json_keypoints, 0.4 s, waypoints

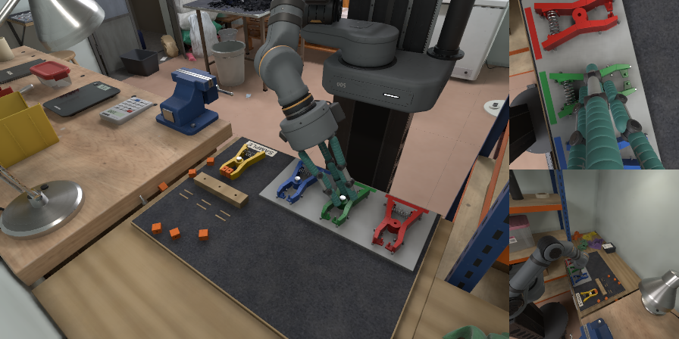R 437 118 55, 2 55 -83, 88 39 28, 26. Base. Camera 902 260 529, -59 -48 -65, -59 81 -7
{"arm": {"points": [435.1, 51.1, 154.7, 417.2, 108.5, 48.3, 457.8, 126.5, 61.2]}, "base": [0.0, 0.0, 0.000]}

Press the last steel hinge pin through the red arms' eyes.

{"arm": {"points": [440.4, 45.6, 175.1, 422.4, 99.6, 66.9, 463.1, 118.0, 79.3]}, "base": [0.0, -0.1, 0.000]}
